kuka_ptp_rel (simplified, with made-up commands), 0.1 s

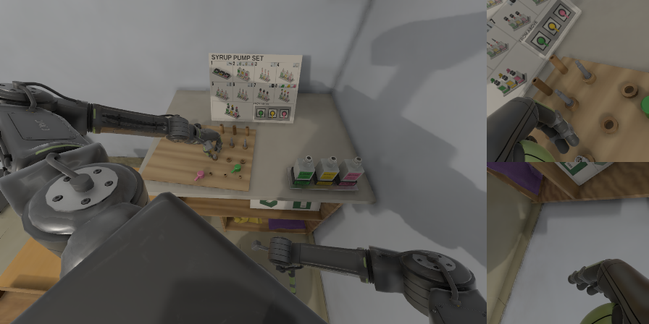R joints 57 2 -125 94 -135 94 -82, 241 -76 686, -36 -56 -75, 91 -4 -40, 96, tips 15 -12 123, 21 106 124, 4 106 125, -13 107 122, -28 104 102. L joints 76 92 -111 115 39 -29 56, 381 430 852, 0 -2 -100, -100 -4 0, 22, tips 15 -28 124, 23 -66 126, 7 -65 125, -10 -40 66, -21 -39 60. Torso joints 457. Base. Head 37 53. Camera 80 48 1417, 47 36 -80, 61 -79 0

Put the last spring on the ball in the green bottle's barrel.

L: PTP_REL {A1 -0.48, A2 -0.43, A3 -0.39, A4 -0.41, A5 -1.49, A6 0.52, A7 1.46}
L: GRIP(14.8)
L: SET_thumb({thumb_x 0.0, thumb_y -1.6, thumb_z 0.0})
L: SET_index({index_x 0.0, index_y 2.2, index_z 0.1})
L: SET_middle({middle_x 0.0, middle_y 2.2, middle_z 0.1})
